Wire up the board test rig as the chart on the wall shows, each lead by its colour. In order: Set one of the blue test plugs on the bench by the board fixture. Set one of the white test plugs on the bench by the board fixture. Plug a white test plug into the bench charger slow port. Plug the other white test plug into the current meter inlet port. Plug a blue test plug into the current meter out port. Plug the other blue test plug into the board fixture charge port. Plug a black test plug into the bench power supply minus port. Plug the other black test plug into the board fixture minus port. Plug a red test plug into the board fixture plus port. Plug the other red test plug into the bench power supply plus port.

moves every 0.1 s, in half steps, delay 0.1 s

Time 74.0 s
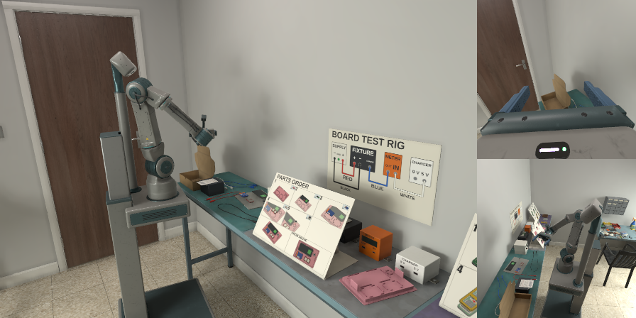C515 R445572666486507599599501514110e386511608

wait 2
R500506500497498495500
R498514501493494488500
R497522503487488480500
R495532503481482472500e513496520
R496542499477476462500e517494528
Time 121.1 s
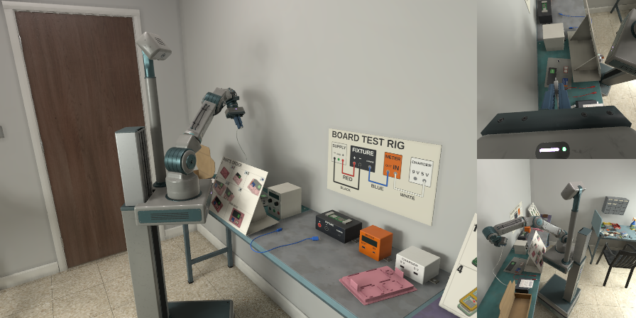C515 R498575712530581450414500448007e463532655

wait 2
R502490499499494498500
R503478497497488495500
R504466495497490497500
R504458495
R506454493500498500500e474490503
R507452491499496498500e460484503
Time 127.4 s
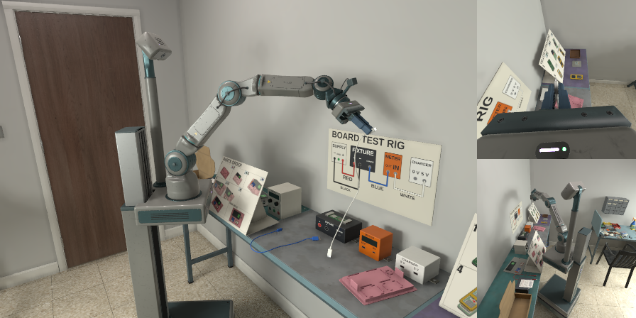C515 R603550502552561440425500434007e490517568

R502534499
R501520498
R501512498
R501506498
hold
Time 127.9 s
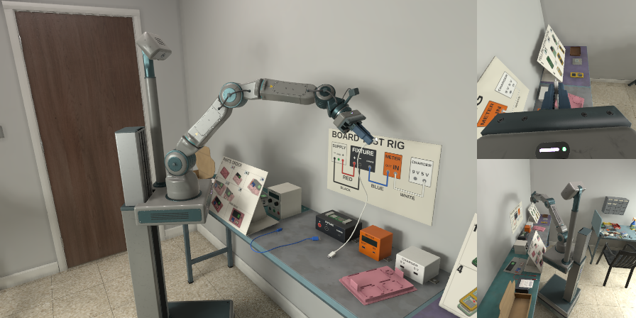C515 R604558501552561440424500434007e492519568

hold
hold
hold
hold
hold
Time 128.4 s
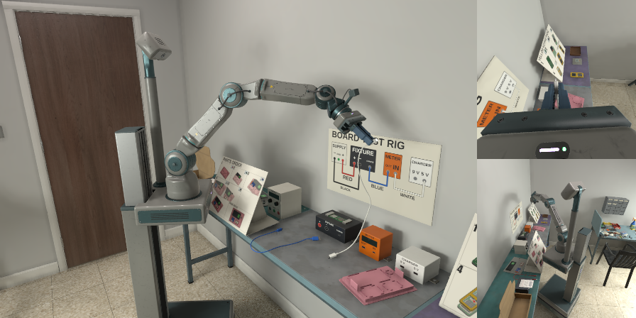C515 R604558501552561440425500434007e492519568

hold
hold
hold
hold
R489516495502498501500
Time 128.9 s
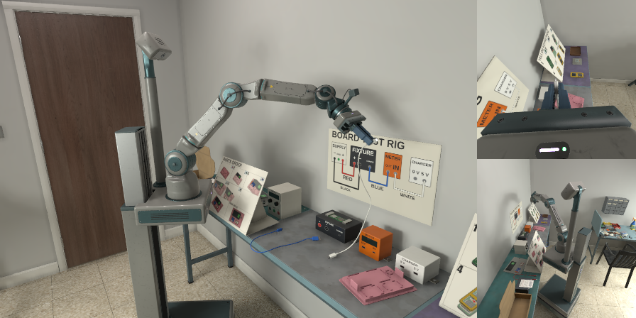C515 R604558501552561440425500434007e492519568

R478538490503498503500
R464562481505496505500
R456578479507494506500
R450590478507494506500
R445594474507494506500
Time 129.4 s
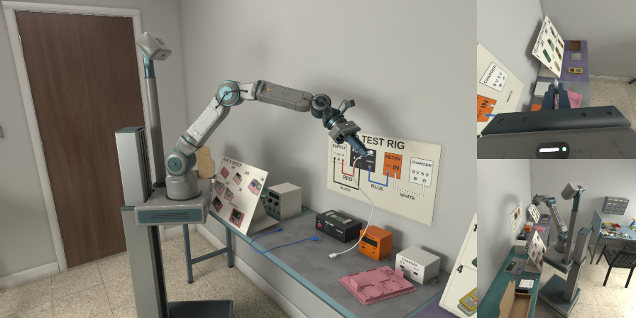C515 R598570498551565444426500432007e488516566

R444600476508494508500
R446600478508494508500
R447600487508492508500
R451602497508488508500
R454604508508484508500
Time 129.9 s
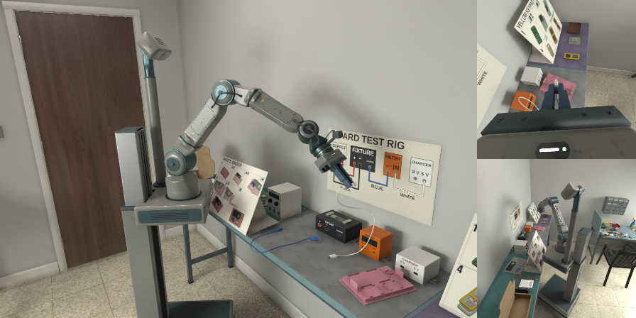C515 R584595493550571451431500428007e485515560

R456606517507482510500
R457606525507482510500
R459606528507482510500
R460604530507480510500
R465602534507480510500
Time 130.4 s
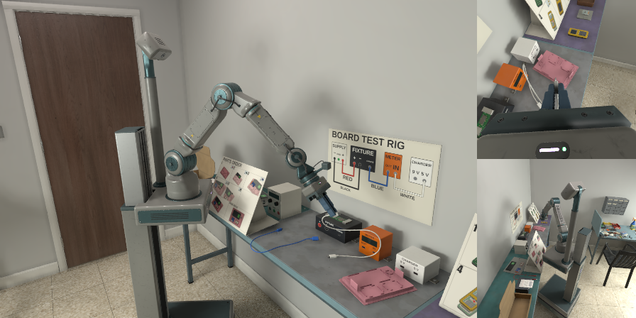C515 R574619497550578462441499419007e486519552

R477596545507478510500
R492590558506476510500
R507584573504474509500
R520578585504472509500
R524574590504472509500
